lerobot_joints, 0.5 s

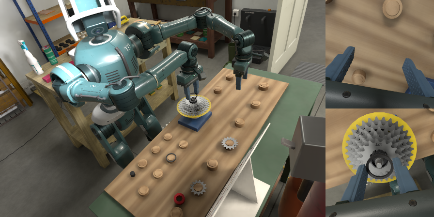R joints 97 -5 -87 80 -84 93 -86, 396 119 167, 0 0 -100, -14 -99 -1, 42. L joints 100 53 -101 83 -84 88 -144, 522 335 132, 0 0 -100, 12 -99 0, 80. Torso joints 443. Base. Camera 868 -501 774, -56 51 -65, 76 62 -17
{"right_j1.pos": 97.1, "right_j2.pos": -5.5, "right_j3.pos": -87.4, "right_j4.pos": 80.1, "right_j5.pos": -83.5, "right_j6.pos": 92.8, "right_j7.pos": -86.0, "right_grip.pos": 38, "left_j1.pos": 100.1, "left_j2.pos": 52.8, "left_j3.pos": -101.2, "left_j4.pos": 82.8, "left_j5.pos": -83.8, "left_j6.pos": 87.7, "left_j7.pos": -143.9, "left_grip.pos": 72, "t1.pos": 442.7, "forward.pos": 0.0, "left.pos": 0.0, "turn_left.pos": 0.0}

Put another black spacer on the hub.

{"right_j1.pos": 95.5, "right_j2.pos": -5.5, "right_j3.pos": -88.7, "right_j4.pos": 80.4, "right_j5.pos": -84.9, "right_j6.pos": 91.2, "right_j7.pos": -85.8, "right_grip.pos": 32, "left_j1.pos": 99.8, "left_j2.pos": 52.6, "left_j3.pos": -101.3, "left_j4.pos": 81.6, "left_j5.pos": -84.3, "left_j6.pos": 87.5, "left_j7.pos": -144.4, "left_grip.pos": 72, "t1.pos": 442.7, "forward.pos": 0.0, "left.pos": 0.2, "turn_left.pos": 0.0}
